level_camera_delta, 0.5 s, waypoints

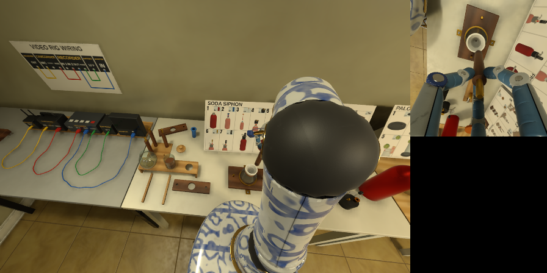R 241 516 360, -1 100 1, 33 -1 95, 16, tips 0 -15 146, 15 9 146, -14 8 146. Base. Camera 1601, 0 77 64, 100 0 0

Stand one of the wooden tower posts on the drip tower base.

R565556482500507498485t500514493i482489489m518490489 B500500500
